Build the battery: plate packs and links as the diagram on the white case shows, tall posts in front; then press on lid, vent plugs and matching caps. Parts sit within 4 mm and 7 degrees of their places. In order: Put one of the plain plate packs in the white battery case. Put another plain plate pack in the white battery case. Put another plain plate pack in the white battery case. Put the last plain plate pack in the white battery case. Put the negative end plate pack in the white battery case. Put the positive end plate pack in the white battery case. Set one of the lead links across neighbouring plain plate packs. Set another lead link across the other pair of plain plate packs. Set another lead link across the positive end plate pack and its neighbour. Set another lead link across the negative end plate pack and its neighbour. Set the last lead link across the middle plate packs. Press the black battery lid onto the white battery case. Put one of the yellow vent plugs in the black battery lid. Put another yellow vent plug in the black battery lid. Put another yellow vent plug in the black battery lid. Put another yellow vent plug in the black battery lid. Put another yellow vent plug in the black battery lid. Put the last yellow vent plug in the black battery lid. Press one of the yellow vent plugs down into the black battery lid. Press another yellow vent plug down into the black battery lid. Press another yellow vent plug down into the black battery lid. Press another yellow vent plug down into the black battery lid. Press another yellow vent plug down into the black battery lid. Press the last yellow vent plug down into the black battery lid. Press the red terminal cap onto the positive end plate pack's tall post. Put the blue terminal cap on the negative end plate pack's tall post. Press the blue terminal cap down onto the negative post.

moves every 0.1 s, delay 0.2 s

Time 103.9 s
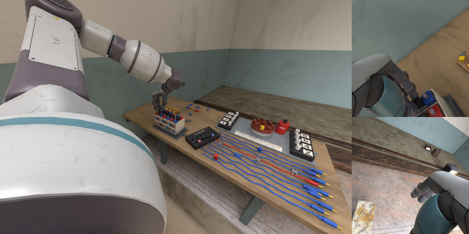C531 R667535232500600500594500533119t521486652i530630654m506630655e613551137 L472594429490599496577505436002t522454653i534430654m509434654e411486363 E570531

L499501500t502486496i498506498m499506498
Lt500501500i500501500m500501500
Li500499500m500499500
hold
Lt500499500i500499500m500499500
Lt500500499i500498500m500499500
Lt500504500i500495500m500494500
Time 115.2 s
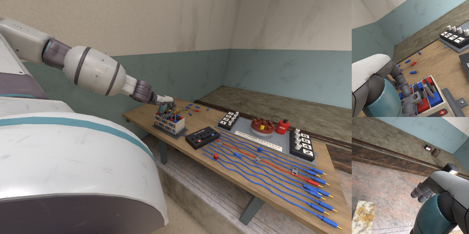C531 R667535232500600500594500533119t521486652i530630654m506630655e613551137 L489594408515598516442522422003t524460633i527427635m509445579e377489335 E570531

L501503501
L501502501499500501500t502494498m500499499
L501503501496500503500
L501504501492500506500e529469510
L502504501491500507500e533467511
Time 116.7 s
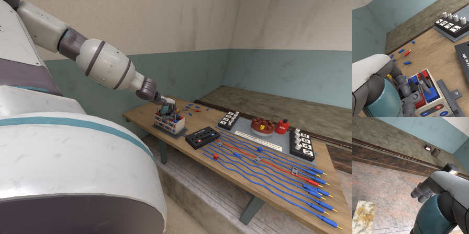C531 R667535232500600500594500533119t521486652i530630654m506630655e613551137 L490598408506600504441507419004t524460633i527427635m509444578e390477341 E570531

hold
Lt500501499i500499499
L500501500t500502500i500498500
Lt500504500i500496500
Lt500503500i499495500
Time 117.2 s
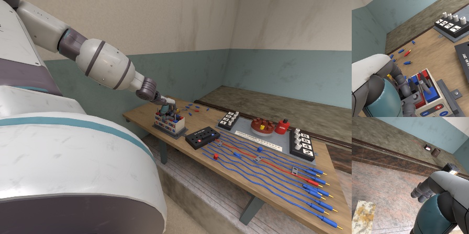C531 R667535232500600500594500533119t521486652i530630654m506630655e613551137 L490598408506600504441507419006t524461633i527425635m509444578e390477341 E570531

L500500500t500501500
hold
L500496500i500499500
L500490500
L502483503500499500500
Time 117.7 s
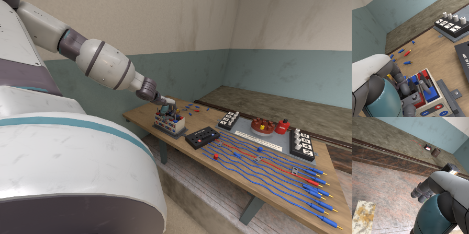C531 R667535232500600500594500533119t521486652i530630654m506630655e613551137 L490598408506600504441507419011t524464633i526420635m509444578e390477341 E570531

L505479510500497501500m500501503
L508480521500493501500m500501507
L512484534500489500500m500500507
L516489543499486500500t500499500m500500508
L518493550499483500500m500500507
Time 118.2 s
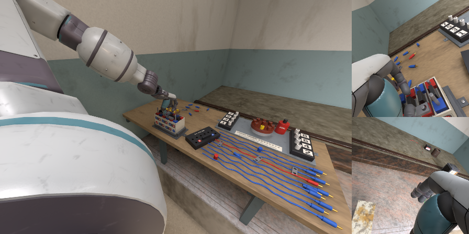C531 R667535232500600500594500533119t521486652i530630654m506630655e613551138 L492589414505600505447506416011t524464633i526420635m509445583e399469341 E570531

L520496552500482501500m500501506
L520499553501482501500m500500504
L520503553501482501500m500500502
L519506553500482500500
L519510553500482500500
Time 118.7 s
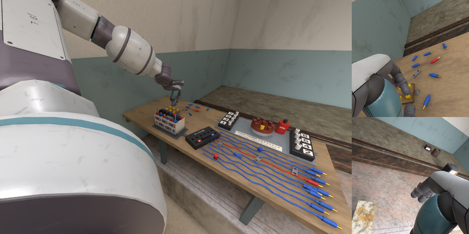C531 R667535232500600500594500533119t521486652i530630654m506630655e613551138 L502587443502600504477504403010t524463633i526420635m509446592e413475358 E570531

L519513552501482501500
L519518551501483501500
L519523549501483501500
L516527544501485500500
L513531537501487500500
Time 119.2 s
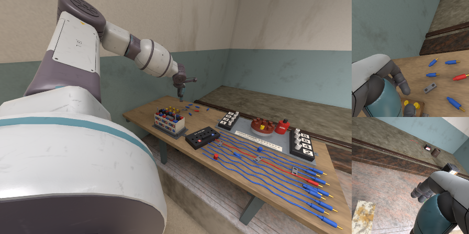C531 R667535232500600500594500533119t521486652i530630654m506630655e613551137 L511593466500600503505503400010t524463633i526420635m509446593e429495376 E570531

L510533531501490500500e517556523
L507534523501492500500e512551517
L504534516501495500500e508547513
L502528509502497500500e504532507
L500521504
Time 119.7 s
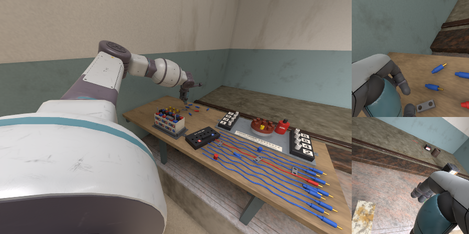C531 R667535232500600500594500533119t521486652i530630654m506630655e613551137 L517611483499600502525502403010t524463633i526420635m509446593e437521387 E570531

L501510501
hold
hold
hold
L500505500t500503500i499498500
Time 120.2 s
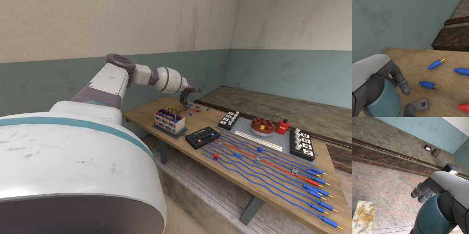C531 R667535232500600500594500533119t521486652i530630654m506630655e613551138 L518616484499600503526503403010t524463633i526420635m509446593e438526388 E570531

L501509500t500504500i499497500
L501513500500500501500
L501513501
L500513500
L500512500
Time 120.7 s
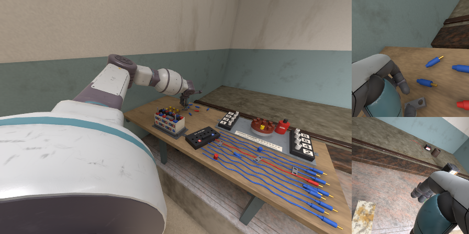C531 R667535232500600500594500533119t521486652i530630654m506630655e613551137 L518621484498600503526504403015t524467633i526417635m509446593e440526388 E570531

L500509500
L500507500
L500506500
L500506500
L500504500
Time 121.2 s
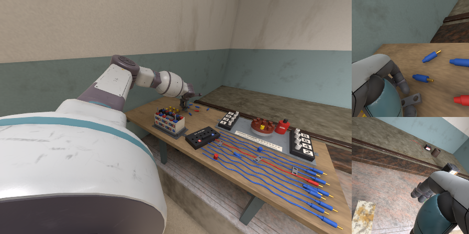C531 R667535232500600500594500533119t521486652i530630654m506630655e613551137 L518625484498600503526504403015t524467633i526417635m509446593e442527389 E570531

hold
L500504500t500500501
hold
Lt500499501i500501501
Lt500496501i500504501
hold
Lt500496500i500505500
Li500505500
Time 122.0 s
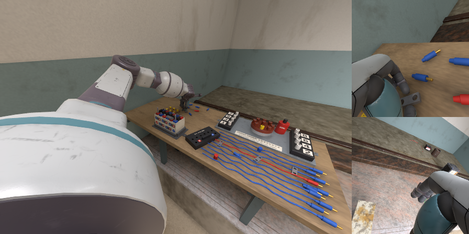C531 R667535232500600500594500533119t521486652i530630654m506630655e613551138 L518625484499600504526504403012t524465633i526419635m509446593e442527389 E570531

Li500505500
Lt500498500i500505500
Li500504501
Lt500500501i500499501
Lt501500500i500501500
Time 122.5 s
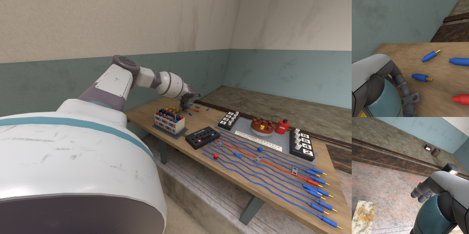C531 R667535232500600500594500533119t521486652i530630654m506630655e613551138 L518625484499600504526504403006t524462633i527426635m509446593e442527389 E570531

Lt501497498i501503498m500500496
Lt501496498i501505498
L500503500m500500496
L500500500t501495499i501506499m500500496
L500496500t500495499m500500496
L500492499t500494499i501506498m500500496
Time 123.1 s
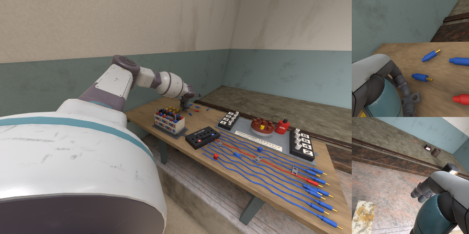C531 R667535232500600500594500533119t521486652i530630654m506630655e613551137 L518625484499600504526504403004t525461632i527427635m509445587e442527389 E570531

L499487498500501500500i501506497m500500496
L498482496500502500500e491491497
L497477494500502500500t501494498i501507497m500500496e494477495
L496472491501504500500e494463492
L492473487501505500500e490460489
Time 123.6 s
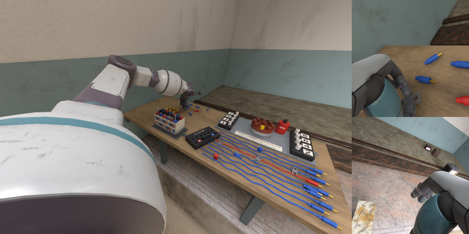C531 R667535232500600500594500533119t521486652i530630654m506630655e613551137 L518619483499600504524504403004t524460633i527427636m509445582e439524387 E570531

L489471483501507500500t500494498m500499498e486455485
L485472476501510501500e484451481
L482471471501512500500e481447476
L480473467502514500500
L478477464502515500500
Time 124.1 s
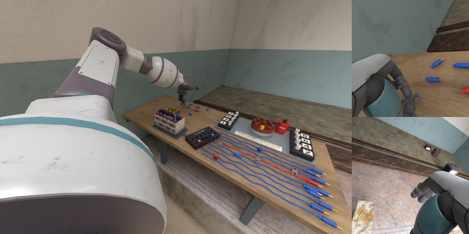C531 R667535232500600500594500533119t521486652i530630654m506630655e613551137 L511605472499600507509507401004t524460633i527427636m509444579e431500379 E570531

L477482462502515500500
L477484463501515500500
L477487463501516499500
L477489463502516499500
L478491462502516499500
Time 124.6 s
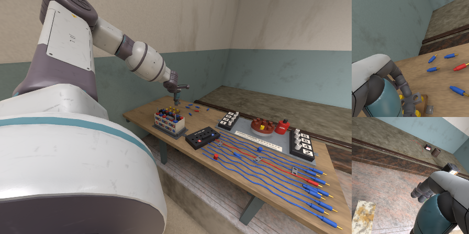C531 R667535232500600500594500533119t521486652i530630654m506630655e613551137 L499595454503599511482511402004t524460633i527427636m509444579e417480363 E570531

L478493463502516499500
L478495463501516499500
L478496463501516499500
L478497463501516499500
L478498464501515499500
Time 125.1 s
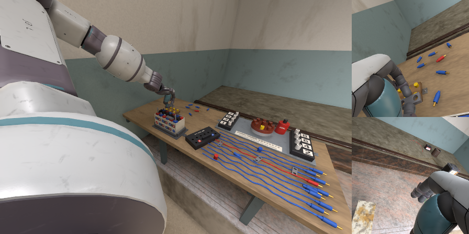C531 R667535232500600500594500533119t521486652i530630654m506630655e613551137 L488592435508599514456516411004t524460633i527427636m509444579e399474346 E570531

L481499469501513499500
L484501476501511499500
L489503483500508499500
L493504489500506500500
L497502495500503500500
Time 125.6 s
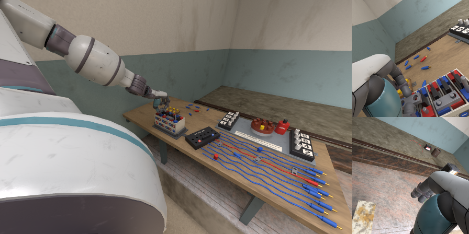C531 R667535232500600500594500533119t521486652i530630654m506630655e613551137 L479592420514598514439520423004t524460633i527427636m509444579e385476334 E570531

hold
hold
hold
L500500500500497499500
L500501500500494498500
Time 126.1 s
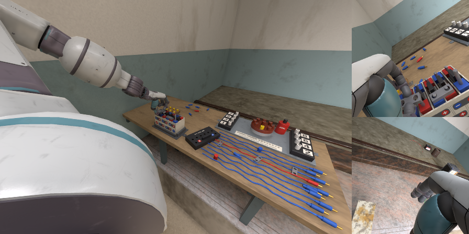C531 R667535232500600500594500533119t521486652i530630654m506630655e613551137 L478592419514598514437520425004t524460633i527427636m509444579e384476332 E570531

L500503499500494497500
L499505499500494497500
L499506499
L500506500500498499500
L501506500
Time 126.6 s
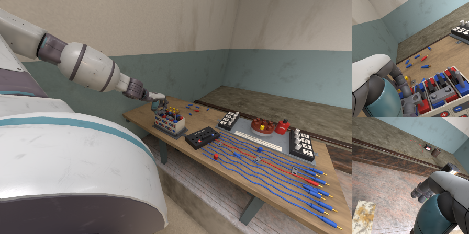C531 R667535232500600500594500533119t521486652i530630654m506630655e613551137 L478594418517597515446522419004t524460633i527427636m509444579e378484332 E570531

L501505500
L501503500
L500502501500500501500
L500503502496499503500
L501504502492500506500e537464513
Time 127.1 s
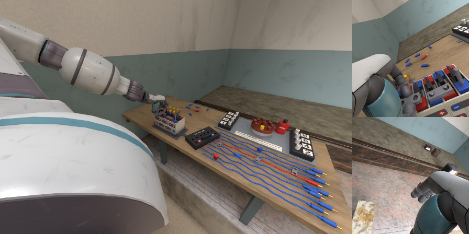C531 R667535232500600500594500533119t521486652i530630654m506630655e613551137 L478597419516598515446522419004t524460633i527427636m509444579e377486333 E570531

L503504501491500507500e546458514
L503504501493500506500e544464512
L501503500496500504500e529478508
hold
hold
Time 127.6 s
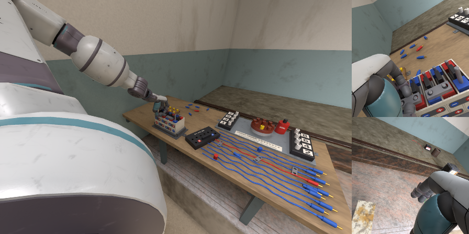C531 R667535232500600500594500533119t521486652i530630654m506630655e612551137 L478599419507600504445507417004t524460633i527427636m509444579e395470339 E570531

hold
hold
hold
Lt500497499i500504498
Lt500499500i500500501
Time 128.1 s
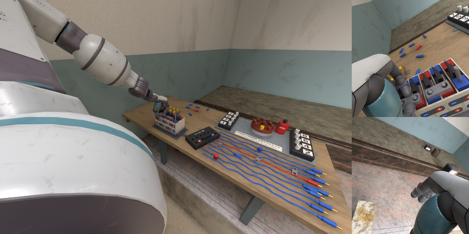C531 R667535232500600500594500533119t521486652i530630654m506630655e613551137 L478599419507600504445507417004t524460633i527427636m509444579e395470339 E570531

Lt500501500i500499500
hold
L500501501t500501499i500499499
Lt500501500i500498500
Lt500505500i499495500
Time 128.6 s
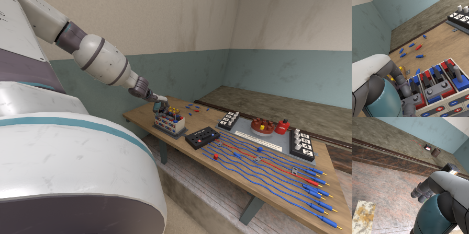C531 R667535232500600500594500533119t521486652i530630654m506630655e613551137 L478599419507600504445507417006t524462633i527426636m509444579e396470339 E570531

Li499494500
Lt500503500i499494500
Lt500499500
Lt500498500
Le496504500
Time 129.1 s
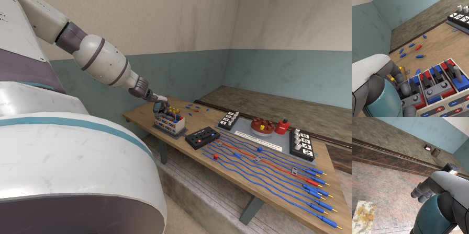C531 R667535232500600500594500533119t521486652i530630654m506630655e613551137 L478599419507600504445507417013t524465633i526420635m509444579e395470339 E570531

hold
Li500500501e490509499
Le488511499
Li500501501e487512498
Le488511499
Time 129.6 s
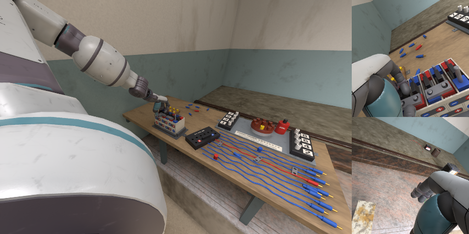C531 R667535232500600500594500533119t521486652i530630654m506630655e613551137 L478599419507600504445507417012t524464633i526420636m509444579e391474339 E570531

Li500502500e487512499
Le487514499
L499501500i500502499e486516498
Li500502499e485517498
Le485518498
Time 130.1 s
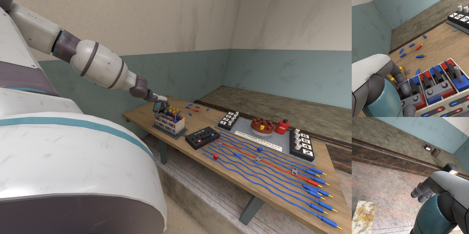C531 R667535232500600500594500533119t521486652i530630654m506630655e613551137 L478598419507600504445507417011t524464633i527421636m509444579e385480338 E570531

Le484519498
Le485520498
Li500501500e485522499
Le485523499
Le484524498
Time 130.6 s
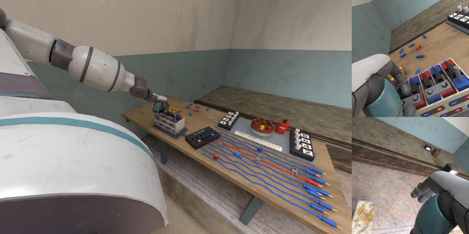C531 R667535232500600500594500533119t521486652i530630654m506630655e613551137 L478598419507600504445507417011t524464633i527422636m509444579e377491337 E570531

Le485525498
Le486526498
Le486526498
Le487526498
L499496500e492518498
